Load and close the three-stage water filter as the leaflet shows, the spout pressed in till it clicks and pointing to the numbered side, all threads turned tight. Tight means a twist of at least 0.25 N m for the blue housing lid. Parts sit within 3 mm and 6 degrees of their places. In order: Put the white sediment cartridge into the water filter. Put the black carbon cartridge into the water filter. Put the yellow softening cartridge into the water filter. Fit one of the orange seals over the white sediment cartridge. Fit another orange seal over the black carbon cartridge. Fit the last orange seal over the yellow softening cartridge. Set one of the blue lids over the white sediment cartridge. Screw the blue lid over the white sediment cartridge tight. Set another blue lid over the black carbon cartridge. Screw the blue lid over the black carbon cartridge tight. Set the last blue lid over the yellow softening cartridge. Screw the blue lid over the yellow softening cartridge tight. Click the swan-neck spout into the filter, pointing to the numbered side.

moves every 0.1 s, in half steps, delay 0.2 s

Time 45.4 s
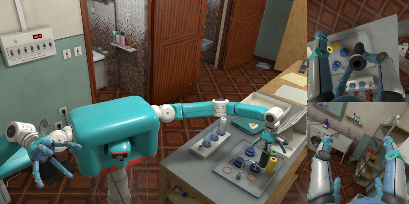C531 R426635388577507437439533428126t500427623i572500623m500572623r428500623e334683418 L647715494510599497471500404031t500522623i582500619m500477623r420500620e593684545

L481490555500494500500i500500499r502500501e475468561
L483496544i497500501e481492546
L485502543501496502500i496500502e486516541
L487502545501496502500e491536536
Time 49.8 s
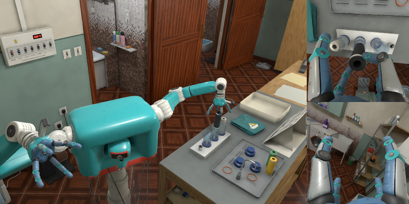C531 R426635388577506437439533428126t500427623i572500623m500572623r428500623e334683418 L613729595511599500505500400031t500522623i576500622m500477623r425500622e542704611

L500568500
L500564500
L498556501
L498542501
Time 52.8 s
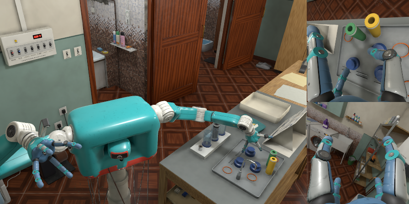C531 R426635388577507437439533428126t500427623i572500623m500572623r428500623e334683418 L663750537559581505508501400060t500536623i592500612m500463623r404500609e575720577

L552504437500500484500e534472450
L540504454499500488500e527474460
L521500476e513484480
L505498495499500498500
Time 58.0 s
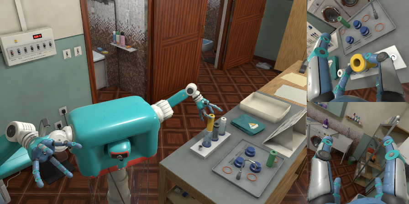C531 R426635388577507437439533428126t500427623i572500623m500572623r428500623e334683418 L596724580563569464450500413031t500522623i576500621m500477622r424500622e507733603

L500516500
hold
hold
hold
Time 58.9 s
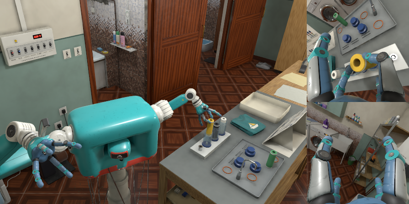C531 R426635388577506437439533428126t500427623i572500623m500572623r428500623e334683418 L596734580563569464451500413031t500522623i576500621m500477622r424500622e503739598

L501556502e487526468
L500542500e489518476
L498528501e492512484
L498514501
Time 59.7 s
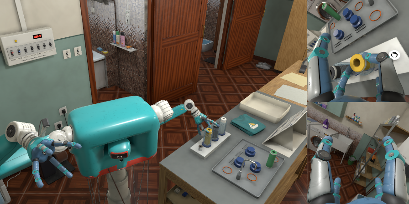C531 R426635388577506437439533428126t500427623i572500623m500572623r428500623e334683418 L596753580563569464451500413031t500522623i576500621m500477622r424500622e498747588

L502494499t500501500m500501500
L502484499t500501500m500499500
L500472500t500502500m500498500
L498460501t500503499m500497499
L500458500t500507500i506500497m500494500r494500497
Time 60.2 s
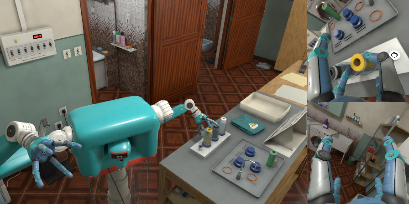C531 R426635388577506437439533428126t500427623i572500623m500572623r428500623e334683418 L596752580563569464451500413034t500523623i576500621m500476623r424500622e498747589

L502472499i511500494m500494500r487500493
Lt500504500i512500493r486500492
Lt500502500i511500493r487500491
Li508500494r491500493
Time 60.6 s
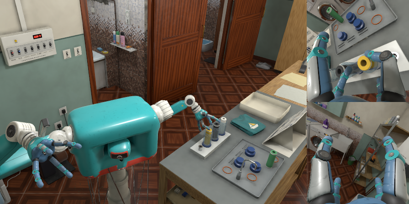C531 R426635388577506437439533428126t500427623i572500623m500572623r428500623e334683418 L596745580563569465451500413043t500528623i579500620m500472623r422500620e500744593

Lt500501500i507500495m500499500
Lt500507502m500493502
Lt500519504i503500497m500480504r498500499
Lt500531502i502500499m500468502
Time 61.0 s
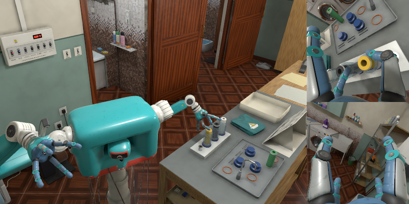C531 R426635388577506437439533428126t500427623i572500623m500572623r428500623e334683418 L596744580563569464451500413049t500531623i592500611m500469623r406500610e500744593

Lt500532498m500467498r499500499
Lt500522496m500477496
Lt500512497m500488497
hold
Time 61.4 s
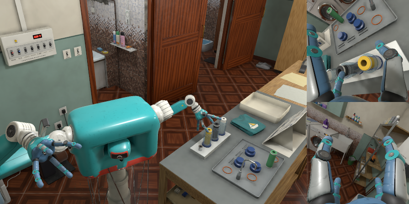C531 R426635388577506437439533428126t500427623i572500623m500572623r428500623e334683418 L596744580563569464451500413098t500556627i596500609m500445627r404500609e500744593

hold
Lt500499500
L500492500t500494500m500504500
L500468500t500487500m500512500
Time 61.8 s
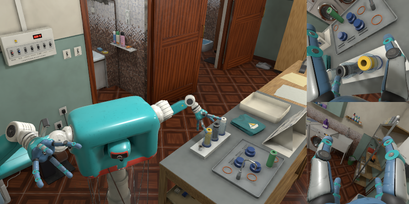C531 R426635388577506437439533428126t500427623i572500623m500572623r428500623e334683418 L596744580563569464451500413126t500574623i596500608m500428623r404500608e500744593

L503442497501500502500t500488500m500512500e526476528
L514424484501496510500t500490500m500511500e555460543
L531424467501492518500t500493500m500511500
L549460450502490522500t500495500m500511500
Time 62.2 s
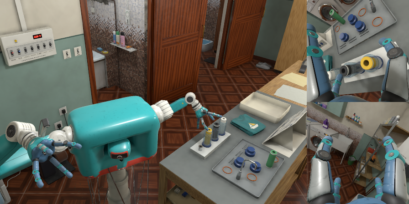C531 R426635388577506437439533428126t500427623i572500623m500572623r428500623e334683418 L596738580562570465451500413110t500562623i596500609m500438624r404500608e503741596

L561502434502488524500t500496500m500511500
L564532429504488524500t500495500m500511499
L561548432504486524500t500493500m500511495e592498480
L559554435504486524500t500492500m500512492e589504468
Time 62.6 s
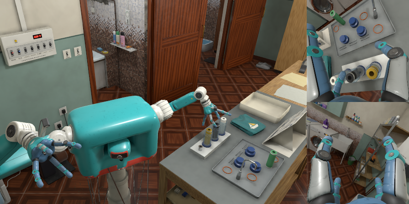C531 R426635388577506437439533428126t500427623i572500623m500572623r428500623e334683418 L605730569553579469458493410090t500554623i596500609m500451623r404500608e522731604

L559554435504486524500t500492499m500513489
L559554435506486521500t500492497m500511492
L559554435506486521500t500491494m500511496
L559552435506486523500t500490491m500510498
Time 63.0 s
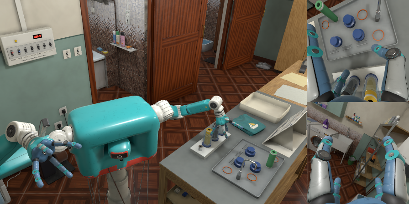C531 R426635388577506437439533428126t500427623i572500623m500572623r428500623e334683418 L619742555540589477469490406066t500545623i596500609m500466616r404500608e543731598

L559552435506484523500t500488491m500513499e580498433
L559554435508484521500t500490494m500511500e575500424
L557554435508484521500t500493497m500505500e572496419
L559554435508484521500t500495499m500504500e569492409
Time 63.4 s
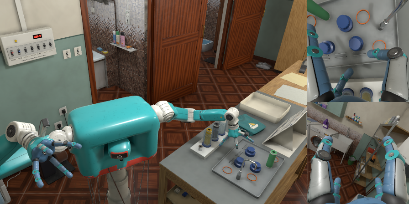C531 R426635388577506437439533428126t500427623i572500623m500572623r428500623e334683418 L630753543527595484480490403043t500534615i596500609m500477611r404500608e561729586

L559556435509486518500t500495500m500502500e565488400
L554560440509486518500t500495500e554488393
L544564449509486518500t500494500
L528564466507488513500t500495500
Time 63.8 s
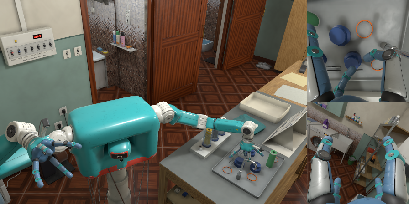C531 R426635388577507437439533428126t500427623i572500623m500572623r428500623e334683418 L645767527511599494495494400025t500523611i596500609m500486611r404500608e577727566

L514556484506492507500t500495500
L505534497503496503500t500497500
L500510500t500498498i499500501m500504497r501500501
Lt500498500i501500500m500500499r499500500
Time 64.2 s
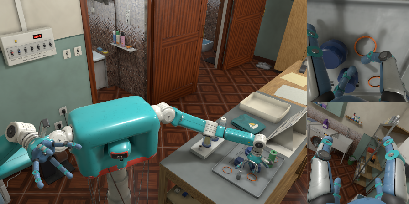C531 R426635388577507437439533428126t500427623i572500623m500572623r428500623e334683418 L651781519500600500504500400017t500517611i596500609m500486611r404500608e584725547

Lm500499500
L500502500
L500520500m500499501
L498536501
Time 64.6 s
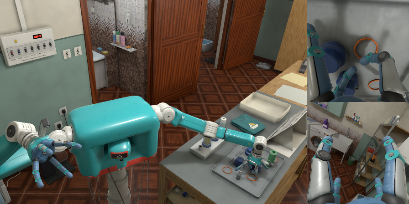C531 R426635388577507437439533428126t500427623i572500623m500572623r428500623e334683418 L651782519500600501505501400014t500514611i596500608m500487610r403500608e584725546

L498536501498500501500
L498528501
L498514501
hold
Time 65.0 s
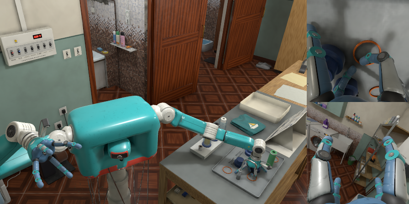C531 R426635388577507437439533428126t500427623i572500623m500572623r428500623e334683418 L651789519500600500505500400014t500514611i595500609m500486611r405500609e584727544

hold
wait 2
Lt500495500i501500499m500505500r499500499
hold
Lt500495500m500505500
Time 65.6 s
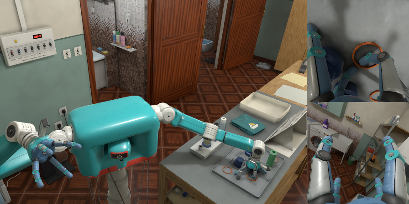C531 R426635388577507437439533428126t500427623i572500623m500572623r428500623e334683418 L651791519500600500505500400014t500514611i595500609m500486611r405500609e583727543

Lt500495500m500505500
L500498500t500496500m500505500
Lt500496500m500504500
Lt500499499m500502498
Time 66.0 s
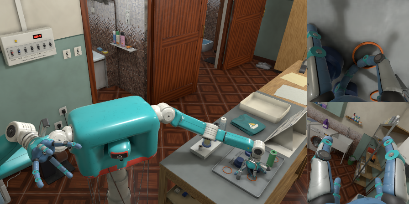C531 R426635388577507437439533428126t500427623i572500623m500572623r428500623e334683418 L651791519500600500505500400000t500506611i595500610m500493611r405500610e583727543

Lt500498497i499500500m500505496r501500500
Li498500501r502500501
Lt500496498i498500502m500506497r502500501
L500494500
L501490502
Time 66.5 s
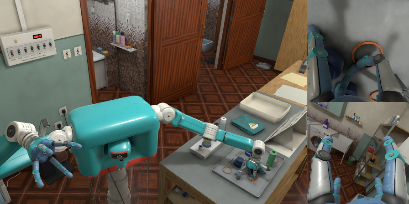C531 R426635388577507437439533428126t500427623i572500623m500572623r428500623e334683418 L651791519500600500505500400000t500506610i593500612m500494610r408500612e584727543

L501476502m500506496r499500499
L501458502
L499440504500502500500e501492520
L498424507501504498500t500496497i499500501m500507495e501490527
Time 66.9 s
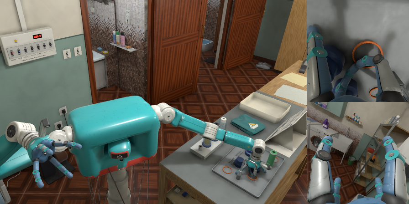C531 R426635388577507437439533428126t500427623i572500623m500572623r428500623e334683418 L651789519500600500505500400000t500505611i592500612m500494611r411500615e584727544

L497412519505512495500t500495496i498500502m500508494r499500499e501480543
L493408537508520490500t500496497i496500503m500507495r501500500e499478558
L488416555511526489500i496500503r501500501
L485430570511526489500t500495496i496500503m500508494
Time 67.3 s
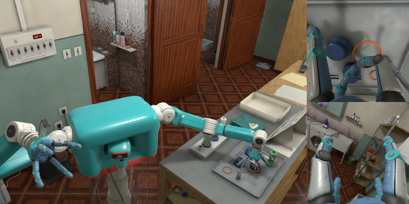C531 R426635388577507437439533428126t500427623i572500623m500572623r428500623e334683418 L651770522504600502498502400000t500505611i591500613m500494611r413500616e584724551

L485444585511526489500t500494495i496500503m500510492r499500500
L481460594513526488500e466484583
L480468596513526488500t500493495m500511492r501500500e459488581
L480472598514526490500t500492494m500512490r502500501e456486578
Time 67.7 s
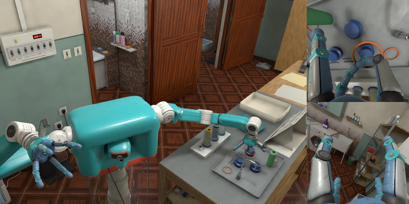C531 R426635388577507437439533428126t500427623i572500623m500572623r428500623e334683418 L648758536513599509481511402000t500505611i587500616m500494611r414500617e580718568

L480474598516526492500m500513490r504500502e455484572
L480476598516526492500m500513489r505500503e451484567
L482474598516526492500e448482563
L482474598518526491500t500492493r504500502e446482560
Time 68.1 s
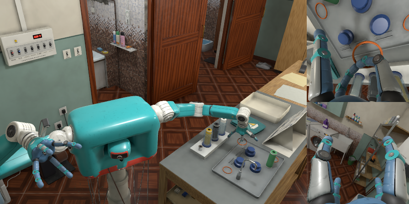C531 R426635388577507437439533428126t500427623i572500623m500572623r428500623e334683418 L644751557523596516464524410000t500505611i585500618m500494611r417500618e571715585

L480474598518524491500e443482557
L480474598519524493500e441484551
L480474598521524492500r502500501
L480474598521524492500e440494539
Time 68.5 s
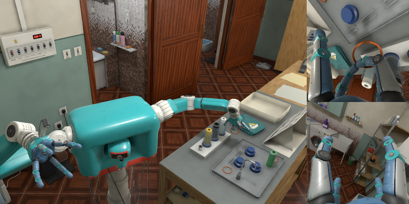C531 R426635388577507437439533428126t500427623i572500623m500572623r428500623e334683418 L640746578534591523449538423000t500505611i585500618m500494611r422500621e559711599

L480474596521522492500e443512527
L481476594521522494500e447524518
L484486581519520495500e454518514
L487506561515514496500e462508512
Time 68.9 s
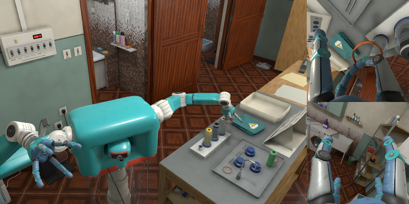C531 R426635388577506437439533428126t500427623i572500623m500572623r428500623e334683418 L636741600543585529439552440000t500505611i585500618m500494611r423500622e546710607

L492512539512508497500e473506507
L498508515
hold
hold
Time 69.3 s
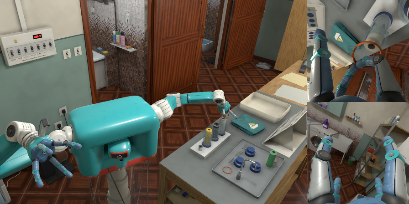C531 R426635388577506437439533428126t500427623i572500623m500572623r428500623e334683418 L633740614549580534435560454000t500505611i585500618m500494611r424500622e537713610

hold
L498518501497506495500
L496538499494508491500
L494540502494506493500
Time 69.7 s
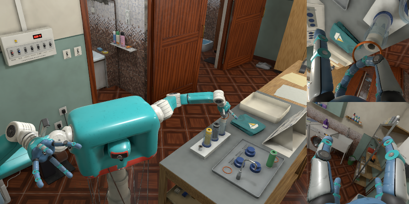C531 R426635388577506437439533428126t500427623i572500623m500572623r428500623e334683418 L634741614550580534435561455000t500505611i585500618m500494611r424500622e537713610

L498528501
L500514500
hold
hold
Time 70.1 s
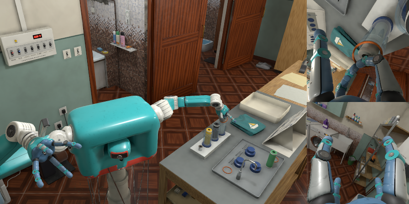C531 R426635388577506437439533428126t500427623i572500623m500572623r428500623e334683418 L633749614554579529435562455000t500505611i585500618m500494611r424500622e533718609

Lt500494495m500511491
L501498502t500498498m500504497
Lt500501500m500499500
Lt500502500m500498500
L500498500t500504500m500496500
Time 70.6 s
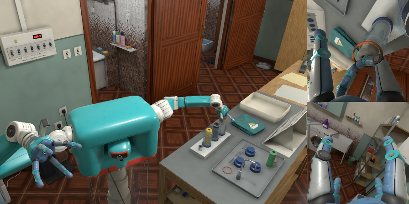C531 R426635388577506437439533428126t500427623i572500623m500572623r428500623e334683418 L633749614554579529435562455000t500505611i585500618m500494611r424500622e533718609

Lt500505500m500495500
Lt500509501i505500496m500494500r490500495
Lt500509501i508500494r488500493
Lt500509502i506500495r490500493
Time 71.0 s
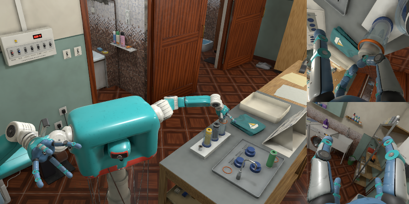C531 R426635388577506437439533428126t500427623i572500623m500572623r428500623e334683418 L633749614554579529435562455003t500507610i585500618m500491611r424500622e533718609

Lt500508503i505500496r490500492
Lt500507503i505500496r490500492
L501498502t500507504i506500495
L501492502
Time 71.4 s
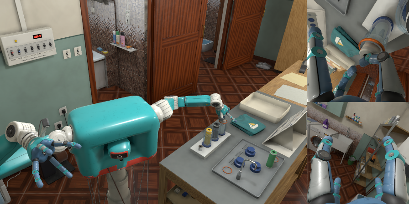C531 R426635388577506437439533428126t500427623i572500623m500572623r428500623e334683418 L633748614555579529435562455013t500513609i590500613m500487611r413500616e533718609

L500478500
L500464500500500500500r497500497e505492503
L500454500t500497500e510500497
L500458500t500495499r497500497e511508493
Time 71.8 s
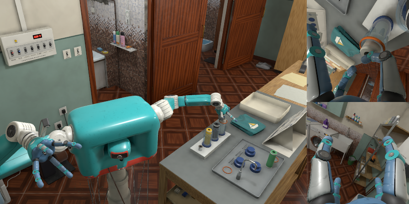C531 R426635388577507437439533428126t500427623i572500623m500572623r428500623e334683418 L633746614554579529435561455019t500519613i596500609m500486611r406500611e533716610

L500474500e509506494
L500490500t500497499
hold
hold
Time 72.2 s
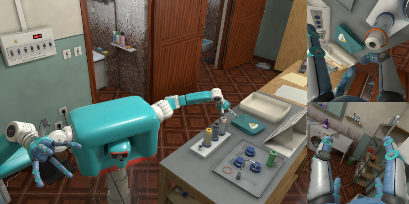C531 R426635388577507437439533428126t500427623i572500623m500572623r428500623e334683418 L633738614554579529435561455015t500515612i596500609m500486611r406500611e535717609

hold
L489496476500504506500
L477498450501508512500
L468508428500512516500
